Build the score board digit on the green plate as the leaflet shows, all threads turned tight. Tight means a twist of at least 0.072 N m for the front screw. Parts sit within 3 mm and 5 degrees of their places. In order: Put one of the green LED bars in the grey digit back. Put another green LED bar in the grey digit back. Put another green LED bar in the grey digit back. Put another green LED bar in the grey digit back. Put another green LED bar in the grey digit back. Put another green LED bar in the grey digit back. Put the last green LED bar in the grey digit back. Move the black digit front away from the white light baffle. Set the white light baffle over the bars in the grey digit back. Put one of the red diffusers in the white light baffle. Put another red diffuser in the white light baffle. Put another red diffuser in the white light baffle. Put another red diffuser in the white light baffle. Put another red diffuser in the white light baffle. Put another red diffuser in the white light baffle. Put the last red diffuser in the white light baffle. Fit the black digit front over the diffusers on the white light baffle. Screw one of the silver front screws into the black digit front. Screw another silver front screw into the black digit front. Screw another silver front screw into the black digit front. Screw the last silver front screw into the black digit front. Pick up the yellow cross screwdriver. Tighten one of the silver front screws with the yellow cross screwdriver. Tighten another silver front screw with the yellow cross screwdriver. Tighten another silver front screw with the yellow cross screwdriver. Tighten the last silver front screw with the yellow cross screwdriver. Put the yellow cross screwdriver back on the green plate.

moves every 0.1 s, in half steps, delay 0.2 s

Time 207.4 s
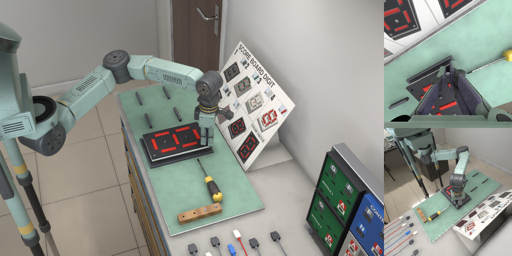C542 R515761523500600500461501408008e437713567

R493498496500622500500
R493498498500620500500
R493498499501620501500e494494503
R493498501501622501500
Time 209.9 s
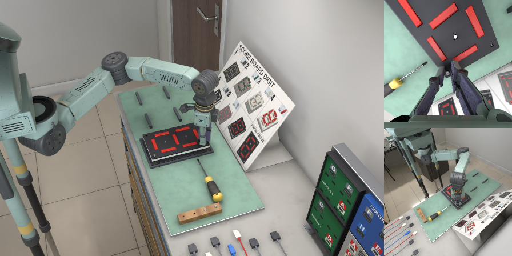C542 R512761524500600500510500599015e435714569

R503500494500378500500
R506500494500378500500
R506500497500378500500
R506500497500376500500
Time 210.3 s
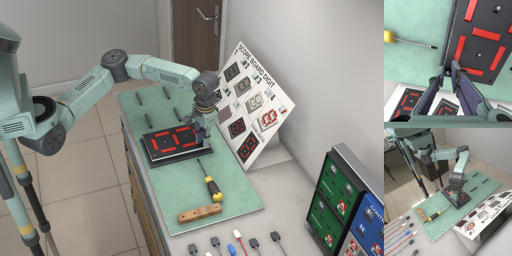C542 R512760523500600500431500572015e435710568

R507500499501380499500
R506500500501378499500
R507500501499378499500
R506498503499376499500
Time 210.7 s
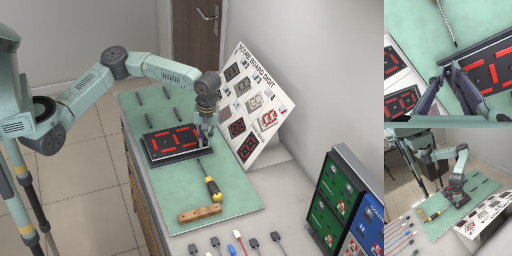C542 R514761522500600501400500492015e436706567

R504500504500378500500
R504500504500378500500
R503500506500378500500
R501498507500380500500
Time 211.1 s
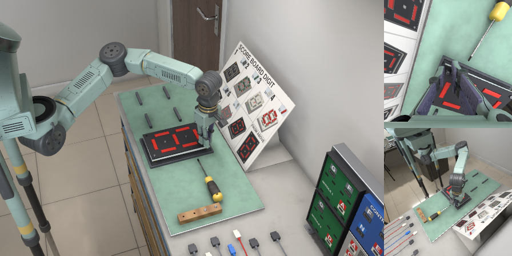C542 R515761523500600500443500418015e435702565

R500500508500380500500e496494501
R500500506500378500500
R497502506500378500500e493494501
R496498504501378499500e494504506
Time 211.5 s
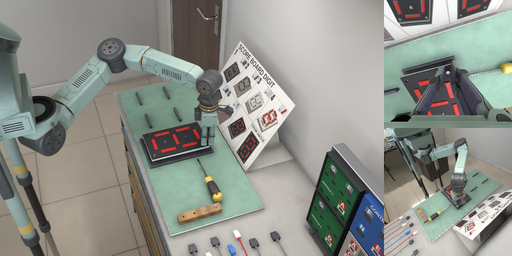C542 R515760524500600500527500404015e434699565

R493500504500380500500
R494500506500380500500e494502506
R494500503500378500500e494504506
R494500500500380500500
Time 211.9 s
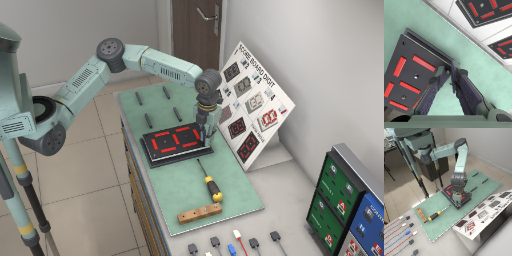C542 R514761525500600500591500460015e433699566

R494500497500380500500
R494500497500388500500
R496500499500428500500
R497502500
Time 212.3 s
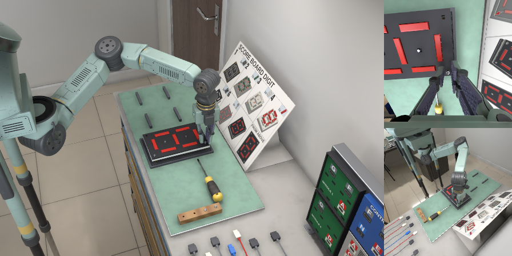C542 R513761525500600500590500544015e432695565

R500506500
R500508500500500500500e501512504
R500506500
hold
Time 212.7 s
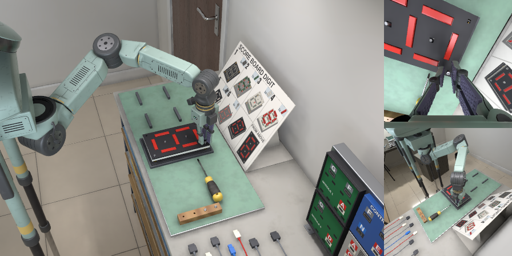C542 R512761525500600500578500562015e431695565

hold
R500500500500500500486
R500498500500508500500
R503498500500548500500
R506498503500594500500
